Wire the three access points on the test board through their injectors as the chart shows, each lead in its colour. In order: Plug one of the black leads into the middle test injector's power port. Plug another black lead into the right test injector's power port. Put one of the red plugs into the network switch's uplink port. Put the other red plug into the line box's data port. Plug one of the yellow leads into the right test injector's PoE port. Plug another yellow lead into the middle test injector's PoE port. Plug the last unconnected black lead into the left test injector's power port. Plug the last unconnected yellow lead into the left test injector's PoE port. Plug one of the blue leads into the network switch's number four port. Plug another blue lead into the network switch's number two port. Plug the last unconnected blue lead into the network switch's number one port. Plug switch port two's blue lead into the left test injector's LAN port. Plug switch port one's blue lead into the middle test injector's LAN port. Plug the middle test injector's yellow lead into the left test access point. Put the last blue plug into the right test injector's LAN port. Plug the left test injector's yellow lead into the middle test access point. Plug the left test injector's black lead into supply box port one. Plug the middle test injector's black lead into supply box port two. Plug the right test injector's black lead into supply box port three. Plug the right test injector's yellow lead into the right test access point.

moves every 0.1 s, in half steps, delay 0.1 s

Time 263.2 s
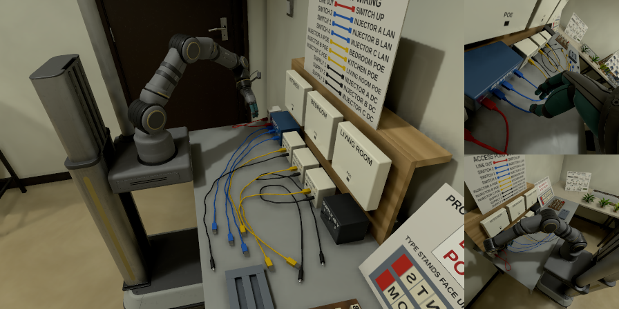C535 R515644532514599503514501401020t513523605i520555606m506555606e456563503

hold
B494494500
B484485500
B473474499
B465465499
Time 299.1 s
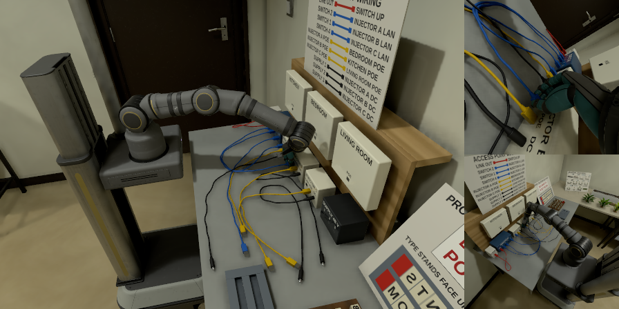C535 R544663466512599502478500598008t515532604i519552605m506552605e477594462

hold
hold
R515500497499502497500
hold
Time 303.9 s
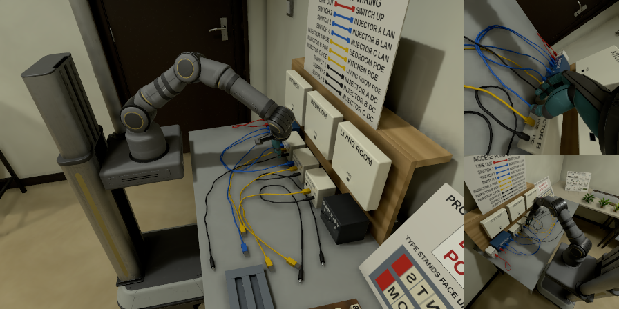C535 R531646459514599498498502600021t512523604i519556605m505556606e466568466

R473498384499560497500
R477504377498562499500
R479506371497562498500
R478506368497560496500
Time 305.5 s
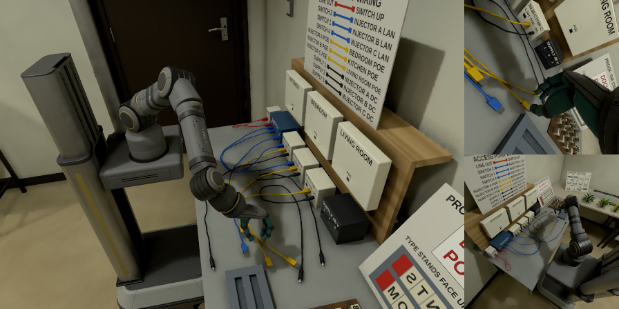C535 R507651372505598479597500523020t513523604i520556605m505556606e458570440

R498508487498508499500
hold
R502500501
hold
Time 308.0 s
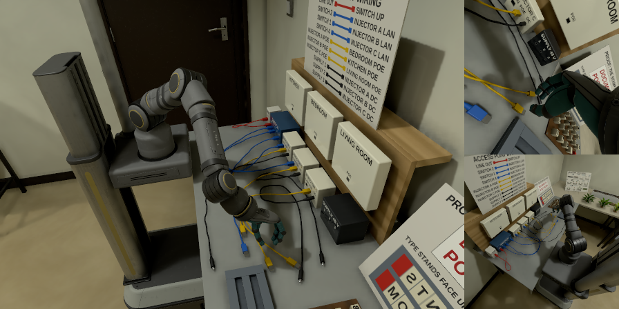C535 R515653371504597478598500518021t512523604i520556605m505556605e466572440

R499540493500488500500
R500548491500486500500
R499552490500484500500
R500548491500488500500
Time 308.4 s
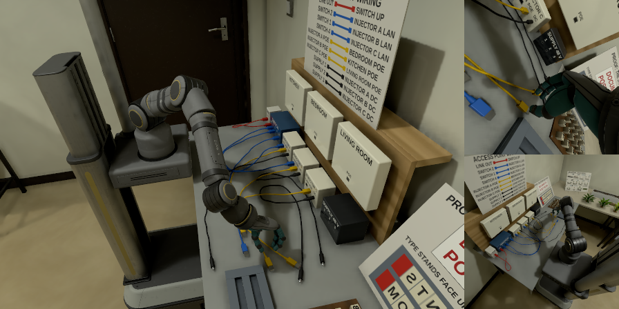C535 R515659370506598479597500525023t512521604i520557605m506557605e466577436

R500542496500492500500
R501532498
R500526500
R500518500
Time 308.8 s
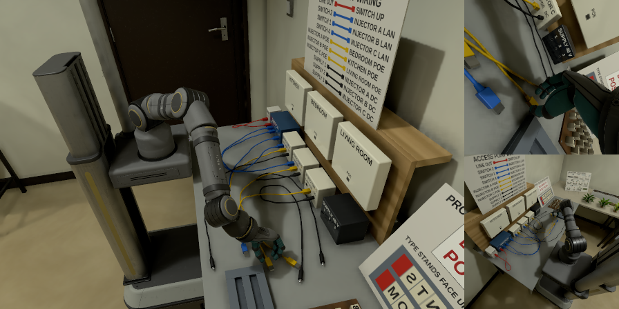C535 R515667368507598479595500530023t512521604i520557605m506557605e466583433

R500512500
hold
hold
Rt500503500i500499500m500498500
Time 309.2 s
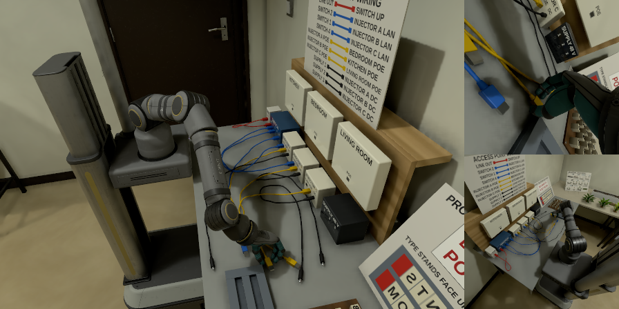C535 R515670368507598479595500530023t512521604i520556605m506557605e467585432

Rt500505500i500497500m500496500
Rm500496500
Rt500504500i500496500m500495500
Rt500504500i500496500m500495500
Rt500504500i500496500m500495500
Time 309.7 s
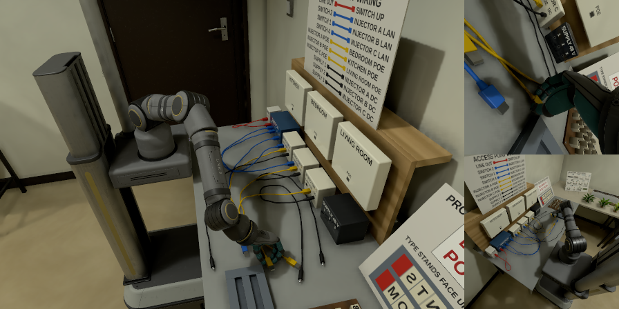C535 R515670368507598479595500530015t512526604i520554605m506553605e467585432

Rt500499500i500496500m500501500
Ri500496500
Rt500505499i499499500m500497499
Rt501511497i499499499m500494498
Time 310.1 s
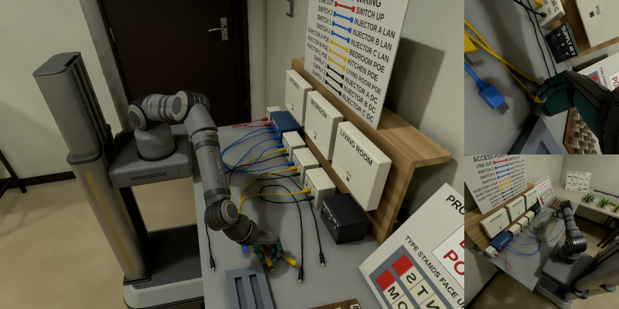C535 R515670368507598479595500530013t512525605i521551605m506552605e467585432

Rt501512497i499498499
Rt501510497
hold
Rm499495498
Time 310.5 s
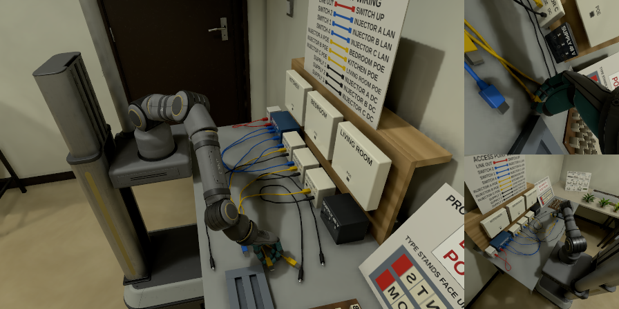C535 R515670368507598479595500530011t513528604i520551605m506551605e466585432

hold
hold
R502496501t501513496i499494498m499493497
R502488501499498502500t502517494i499492497m499491496
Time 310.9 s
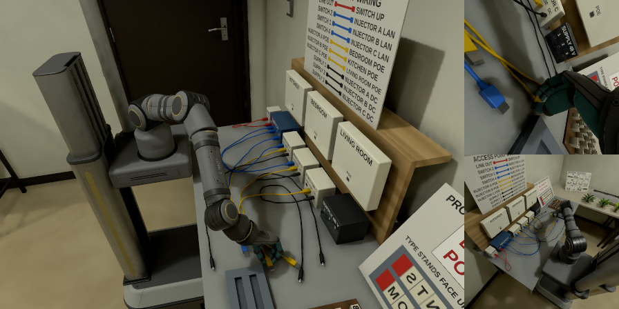C535 R515670368507598479595500530010t513528604i520551605m505551605e466585432

R501474503
R499460506498496499500m500491496
R495450518500494500500
R491444532500494500500
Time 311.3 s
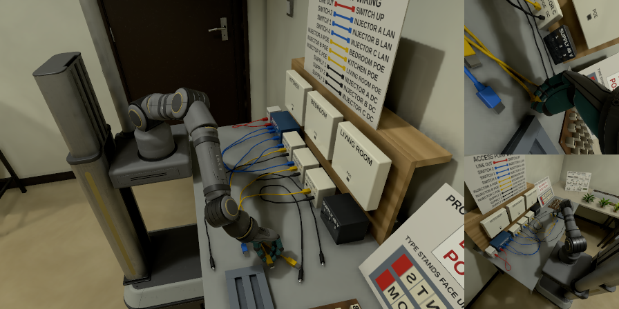C535 R514666369507597479595500531010t513528604i520551605m505550605e466582433

R485446551500496500500
R480454569500496500500
R475468585500494500500
R471480596502494501500
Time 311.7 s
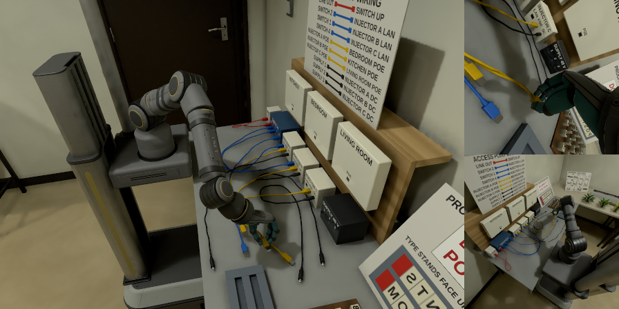C535 R512657377508597478594500534010t513528604i520550605m506550605e465571440

R468488606502494501500
R464494613502494501500
R463498615502494501500
R463498615502494501500
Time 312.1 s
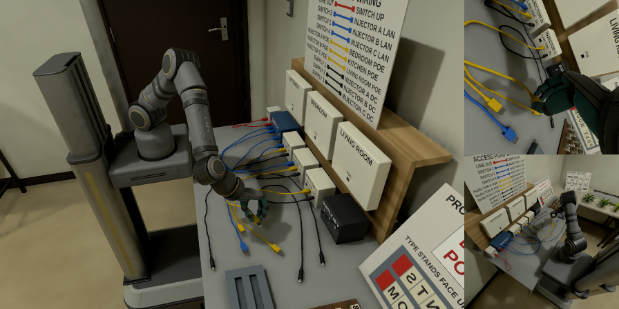C535 R507654395509597479593500538010t513528604i520550605m506550605e460559451

R465498616501492503500
R467496615501490503500
R477492614501488503500
R489488609502484501500
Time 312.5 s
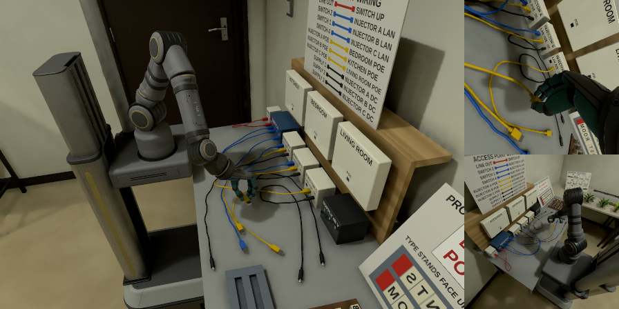C535 R500653416509597479591500542010t513528604i520550605m506550605e451549460

R506480604502478501500
R519476600502472501500
R533470597500468500500
R539470593500466500500
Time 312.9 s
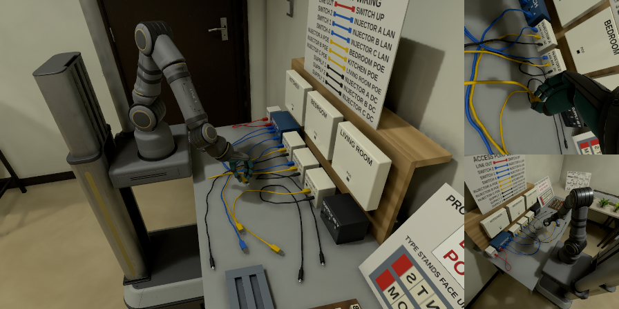C535 R501650435512597481585500553010t513528604i520550605m506550605e441544466

R547472591502464501500
R549474588502462501500
R546478590502460501500
R536478591500458500500
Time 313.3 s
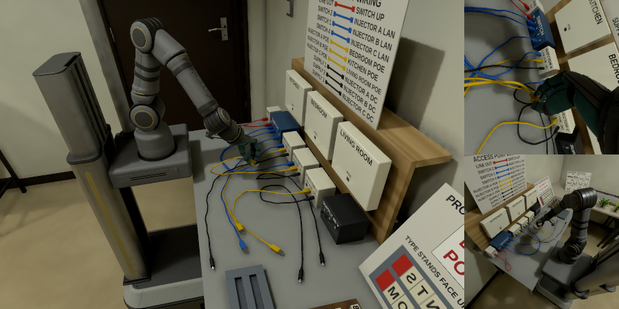C535 R509645452515597484571501570010t513528604i520550605m506550605e439543470

R524478596500458500500
R516478598500458500500
R516478603503458499500
R517478604503458499500
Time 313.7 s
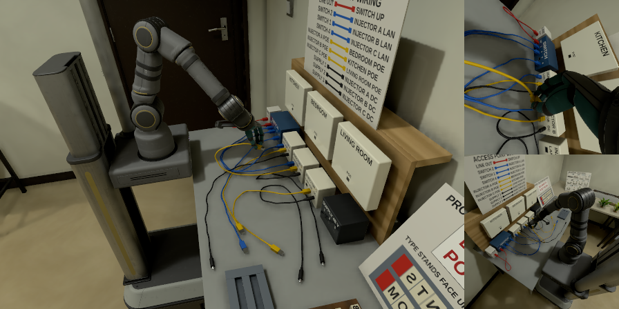C535 R514641470519597488550501586010t513528604i520550605m506550605e440543472

R523480602502458501500
R528480601500458500500
R534480599500460500500t501517494m499491496
R539480598502462501500
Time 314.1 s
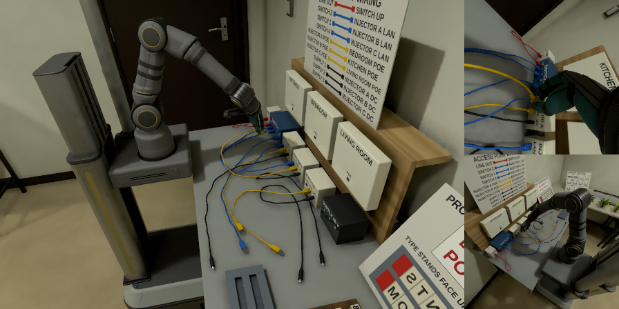C535 R518637489521598493526501597010t513528604i520550605m506550605e443544476

R540482596502464501500
R544484593502466501500
R545486583501470498500
R548490570501472498500
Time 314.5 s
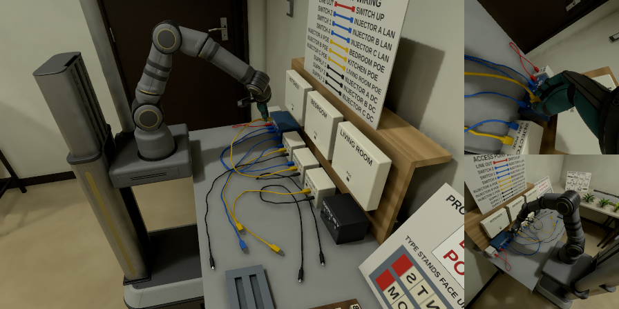C535 R525634506521598499502501600009t512528604i520550605m505550605e451548481

R550496549501478498500
R551500531501482498500
R547502518501488498500
R542502510501490498500
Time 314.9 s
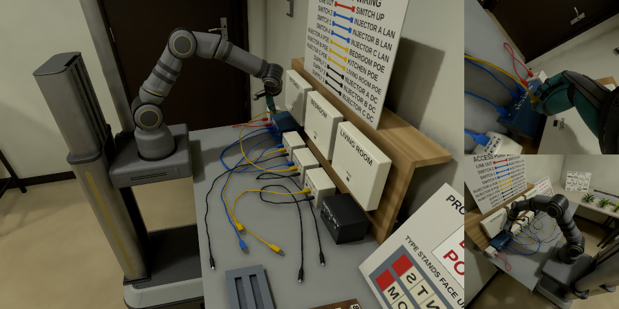C535 R534633517521598502487501599009t512528604i520550605m505550605e460554485

R532502504
R521502500500496500500
R510500499
hold
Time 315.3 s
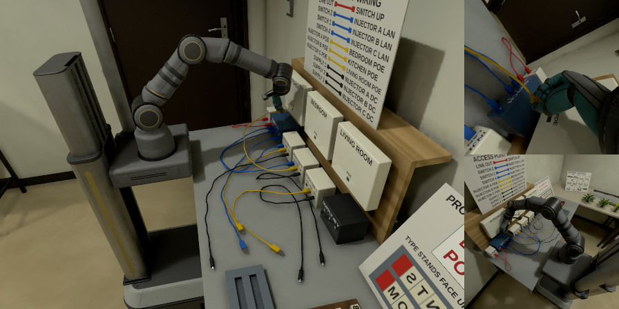C535 R541634518521598503482501598009t512528604i520550605m505550605e465560486

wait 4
R499500497
hold
hold
hold
Rt501516494i499494498
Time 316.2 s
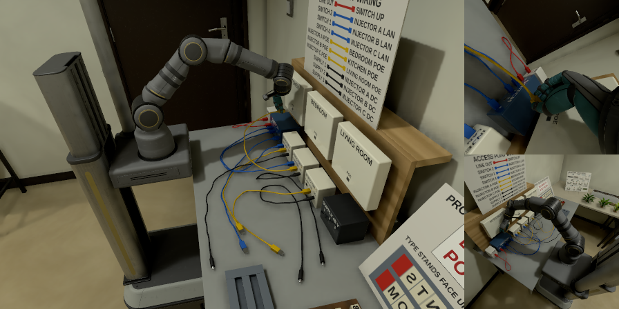C535 R541634518522598503482501598010t512528604i520550605m505550605e466560486

R504498497502498501500t500514496i499495499m500492497
R508496498503496504500t500512496i499496499m500493497
R513494498502494505500t500511497
R512494500500494504500t500510497
R512496500t500509497i499496499m499494497
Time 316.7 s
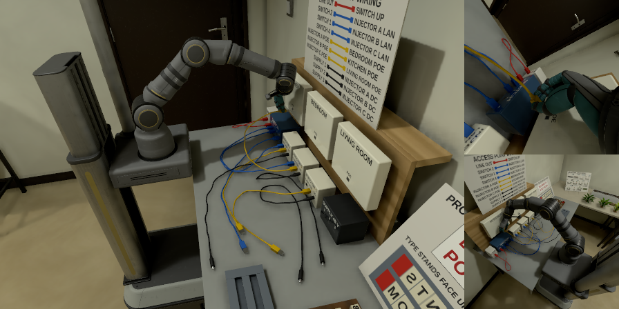C535 R543633518519598505479500598010t512528605i520551605m506550605e467562486

R512498500499498502500i499497499
R512500500
R511500501t500509498i500497499
R511500501m500495498
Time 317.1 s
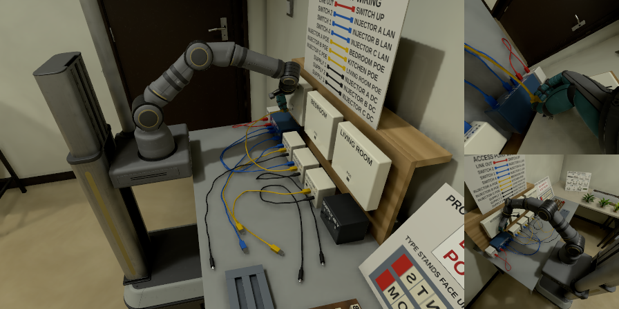C535 R544633518518598504478500598010t512528604i519551605m505550605e470564486

R509498500
R507500499
R507498499
R506498501
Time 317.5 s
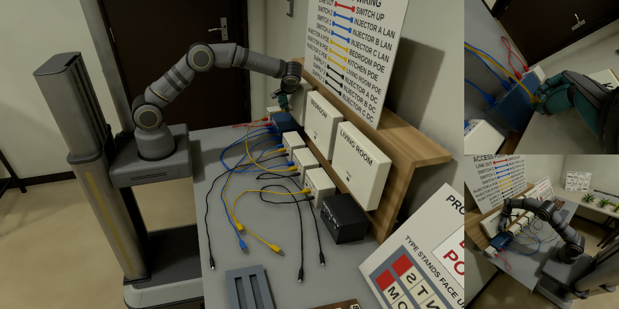C535 R546633519518598504478500598010t512528605i520551605m505550605e471566486

R506498501
R508500502
R509500500
hold
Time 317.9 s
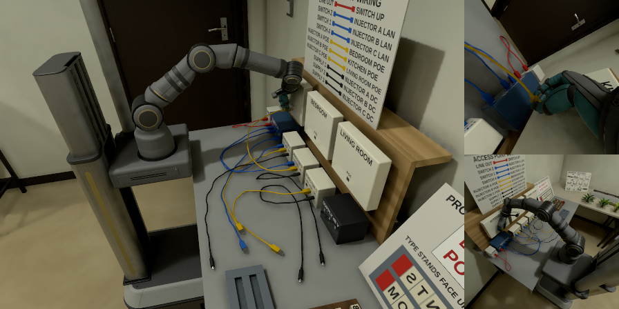C535 R547633519518598504478500598010t513528605i520551605m505550605e472567486

R501500498
R498500499
hold
Rt498508497
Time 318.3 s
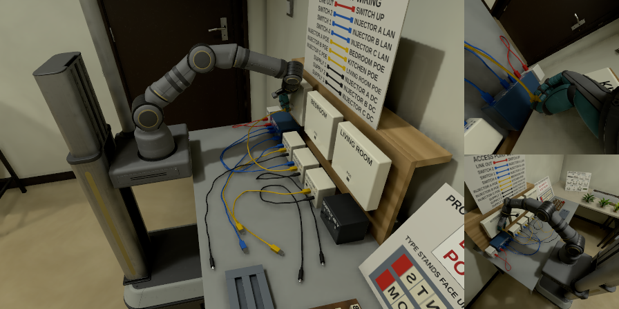C535 R547633519518598504478500598010t513528605i520551605m505550605e472567486

hold
hold
R501500498501500498500t499516494i499493497m500492496
R501500498503500495500t502529486i497486494m499486492
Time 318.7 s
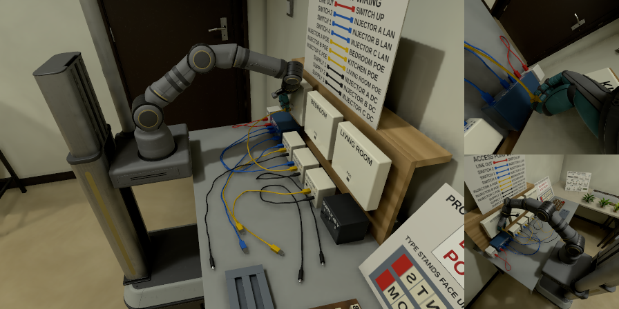C535 R547633519518598504478500598011t513528605i520551605m505550605e472567486

R499500497502500492500t505540475i496480490m498480488
R499500497501500489500
R499500497500500491500
R498500499501500494500i494482491
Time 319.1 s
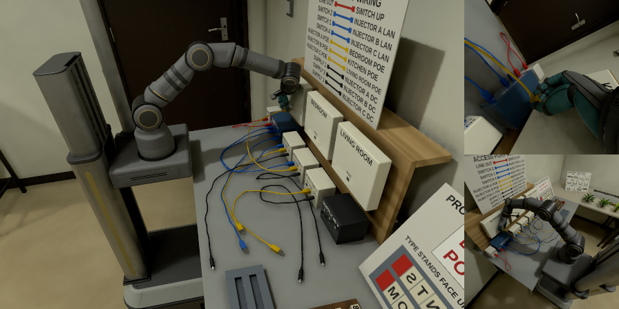C535 R547633518523597505478500598008t513529604i523549604m507550604e470565486

R500498500i494483492m497480488
R504498500
R509498500t507540474i491484493m497478488
R512498500
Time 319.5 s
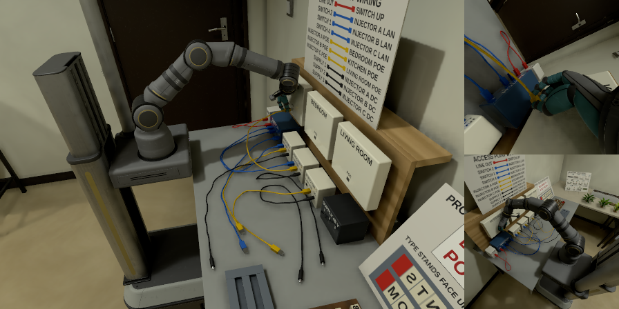C535 R547633518525597506478500598006t512530604i526547604m506550605e469564486

R513498501
R514500499
R514500499
R515500497
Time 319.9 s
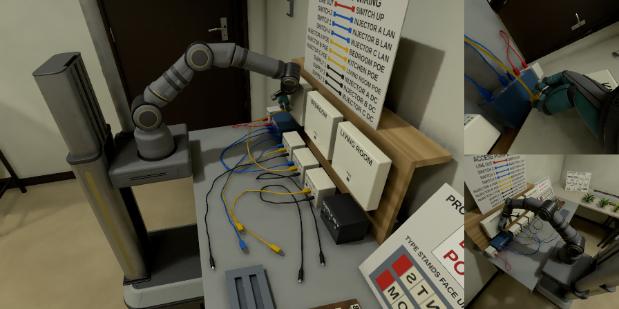C535 R548633518524597506478500598006t514531604i526548605m506551606e470565486

R517500498
R520500497
R522500498
R523502497
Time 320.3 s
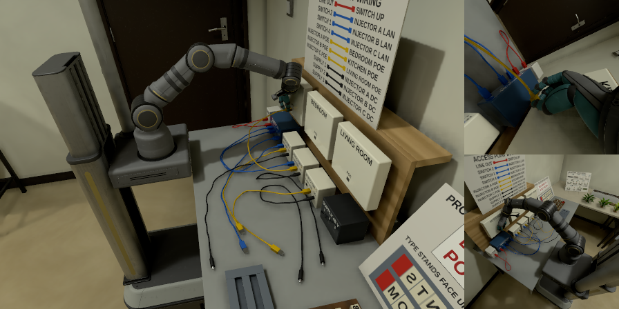C535 R549632519524597506478500597006t515531604i526549605m506551606e471566486

R523502497
R523502497
R503502499499500502500
hold
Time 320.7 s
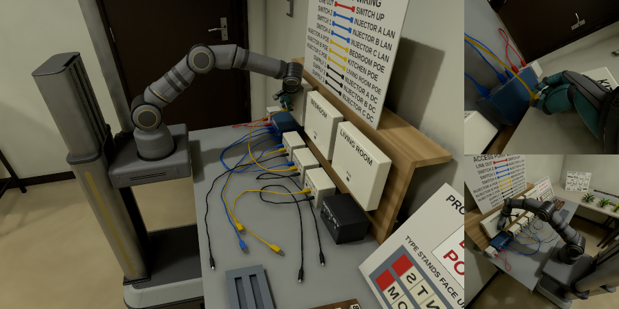C535 R550632519525597506478500598006t515531604i527549605m506551606e472567486

hold
R504500497500500500500
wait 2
R502500497501502498500
R497500496
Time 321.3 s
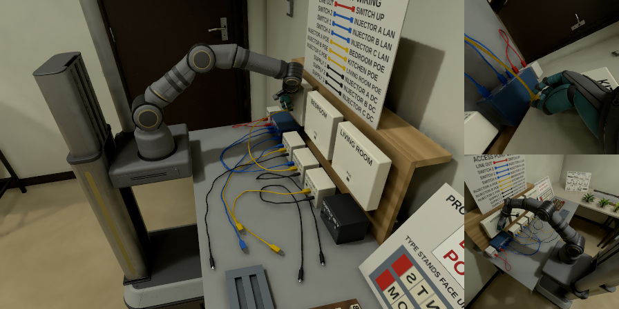C535 R549633519524597506477499597006t514531604i526549605m506551606e472567486

hold
Rt506540474i490481491m497475486
R499500497t506537477i491482492m498477487
Rt505534481i492484493m498478489
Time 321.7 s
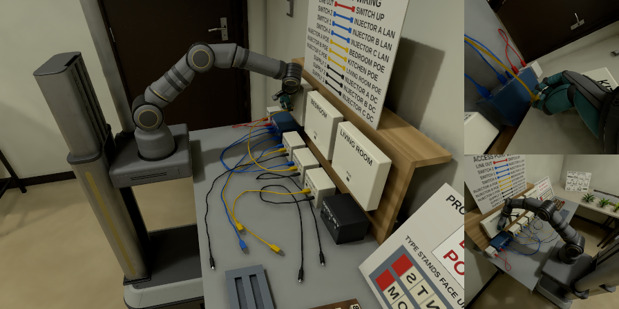C535 R549633518525597506478499598006t513531604i525548605m506551606e471566485

hold
R501500498t506536479i493482492m499477487
R497500496t507540475i491482492m498475486
R495500497t508542473i491481491m498475485
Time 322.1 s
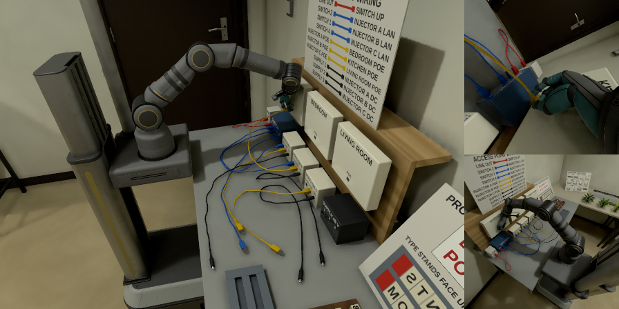C535 R549633518525597506478499598006t512530604i525548605m505551607e471565486

Ri494479489
Rt508539476i494480490m498475485
Rt508539475i494480490
Rt508537479i495482492m498477487
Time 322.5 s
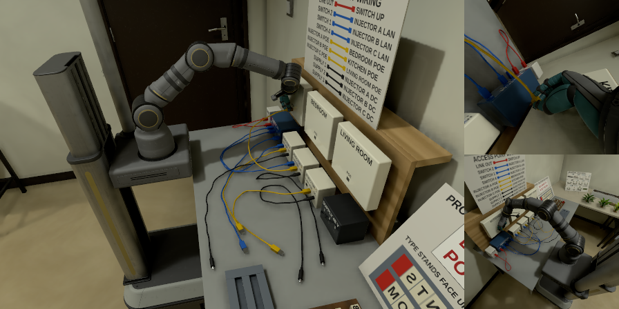C535 R548633518525597506478499598006t510531604i522548605m506551607e470565485

Rt509540474i494480490m498475485
Rt508535481i496483493m498478488
Rt509535480i496482492
Rt504519493i497491497m499488495
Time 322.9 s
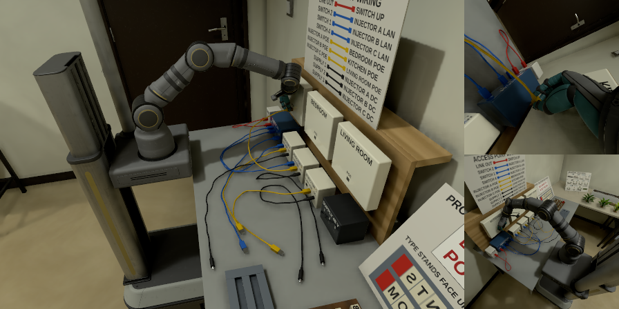C535 R548633518525597506478499598006t510531604i523548605m506551607e470565485

Rt498501500i496500500m499500500
Rt498500499i496503500m499501500
Rt500500499i498503500m500502500
Rt501500499i499503500m500502500
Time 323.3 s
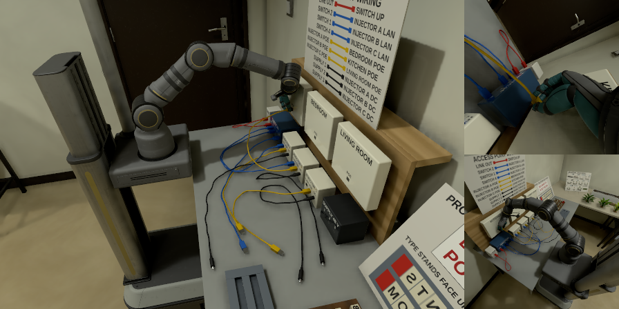C535 R548633518525597506478499598010t509528605i521549605m505553607e470565485

Rt501498499i500503500m500502499
Rt502493500i500508500m500505498
Rt502494500i499508499m500503498
Rt502497501i498506500m500501499
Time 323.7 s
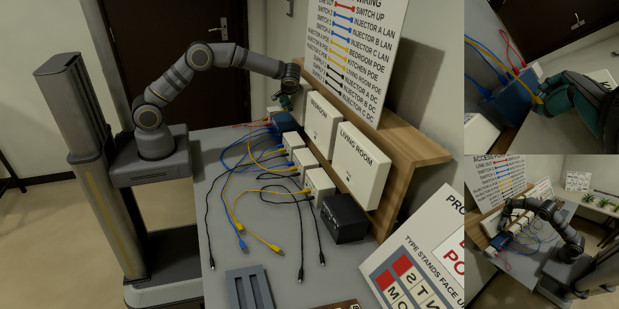C535 R548633518525597506478499598019t510525604i521555605m505556606e470565486

Rt502500500i499500500
Ri500497500
Ri500497500m500499500
hold
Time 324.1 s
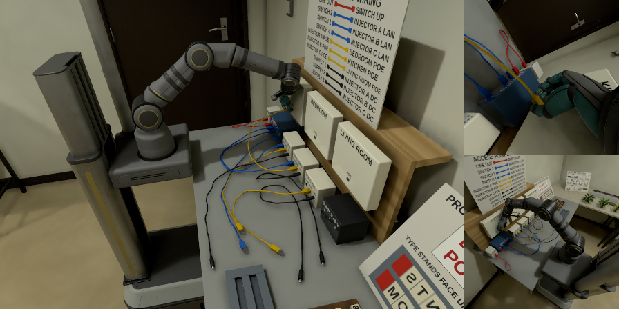C535 R548633518525597506478499598021t512523604i520557605m505556605e470565486

hold
R497496498t500498500i500501500m500501500
R490492497
R478486494
R465478492
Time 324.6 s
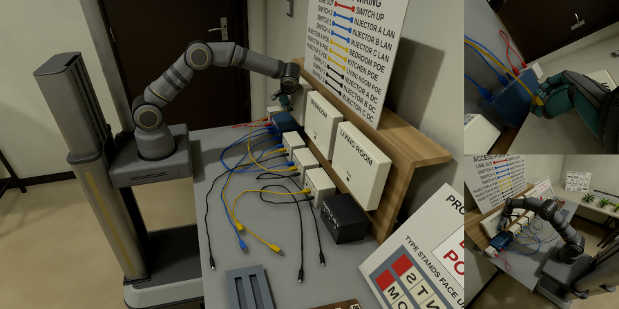C535 R547632518525597506478499598022t512522604i520557605m505557605e470564485

R449472489500502500500
R434468486499506502500
R419468482499510502500
R407470473501516503500
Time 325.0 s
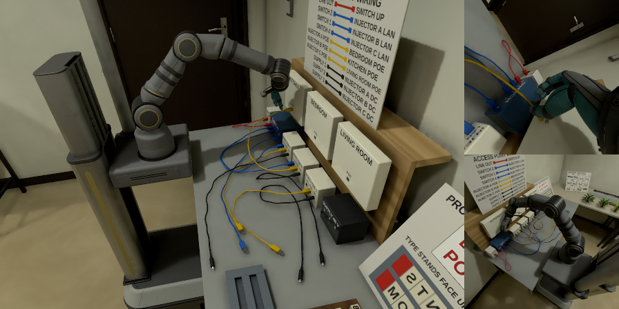C535 R538627516525597505481500598023t512522604i520557605m505557605e462556485

R408478455501522503500
R417486435500528504500
R437498407502534505500
R454506387502540505500
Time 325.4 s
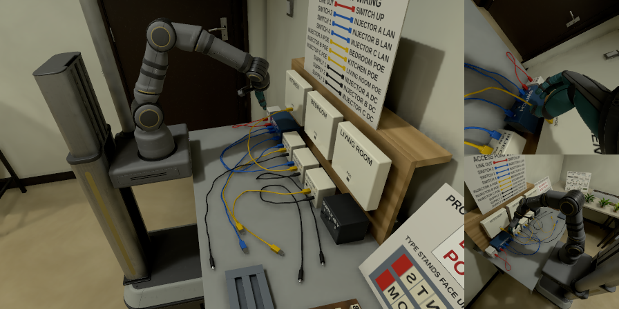C535 R521624508525597502495499600023t512522604i520557605m505557605e445545480

R466512373502542505500
R472514367502544505500
R474514366502546505500
R474516366502548505500
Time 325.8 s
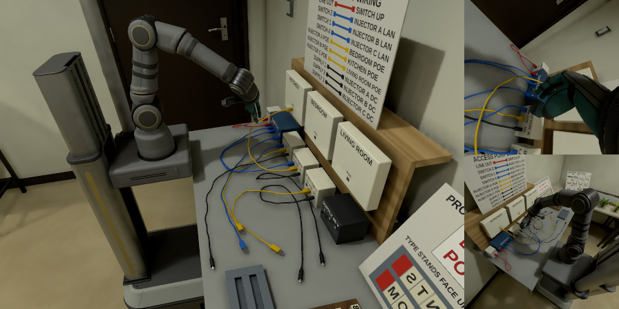C535 R514626485522597498522497598023t512522604i520557605m505557605e435542474

R476516367500548504500
R476516367500548504500
R474514366500546504500
R473514368502546505500
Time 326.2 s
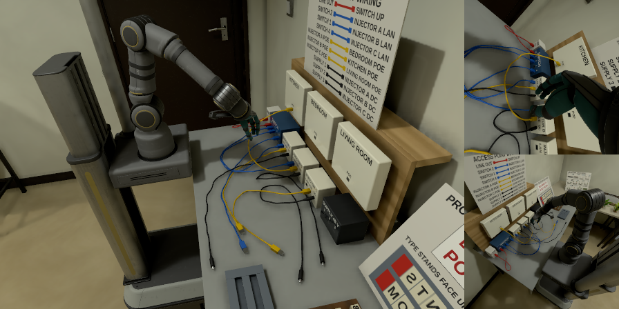C535 R509629461518598493550497587023t512522604i520557605m505557605e432541470

R472514367502546505500
R471514369500546504500
R466514368500544504500
R465514370500542504500
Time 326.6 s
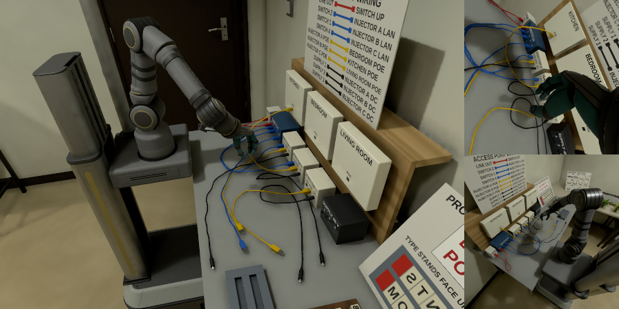C535 R503631436513599489573498569023t512522604i520557605m505557605e434542468

R465514375500538504500
R468512381501536503500
R473510397501532503500
R479508415499528502500
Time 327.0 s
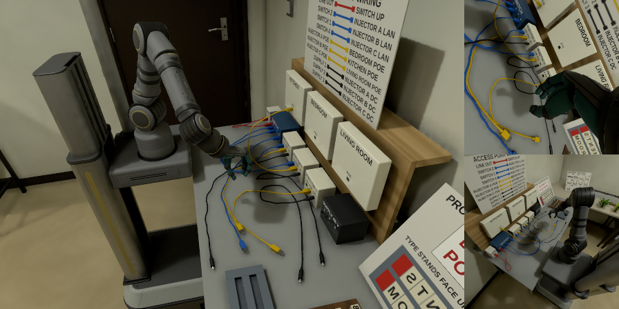C535 R497633414508599488587499549023t512522604i520557605m505557605e441544463

R488506443499520502500
R492504466499512502500
R497502485
hold
